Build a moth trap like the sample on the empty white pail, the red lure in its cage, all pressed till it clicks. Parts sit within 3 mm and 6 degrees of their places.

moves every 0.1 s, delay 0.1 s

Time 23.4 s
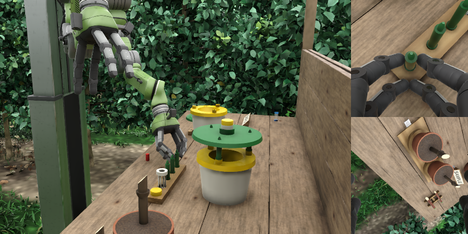C514 R463521424513593465566466433126t518426647i518574647m482574647r482426647e432504506 L499597517529578445412500453011t519515647i518487647m482493647r482507647e446529618

Lt500479490i500530484m500525484r500475484
hold
hold
L499491501m500523486
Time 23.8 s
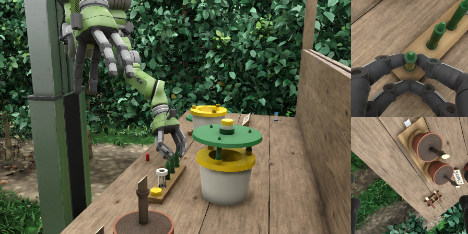C514 R463521424513593465566466433126t518426647i518574647m482574647r482426647e432504506 L499597517529578445412500453007t518513646i518489646m482495645r482505645e446529618

L500483501
L501478504
L502477510500499500500
L505478523500497500500
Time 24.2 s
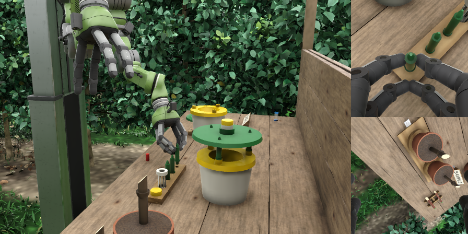C514 R463521424513593465566466433126t518426647i518574647m482574647r482426647e432504506 L499589519530578445412500453007t518513646i518489646m482495645r482505645e445528621

L509480536500494500500
L514479548500492500500
L516476556500490500500
L517475560500489500500
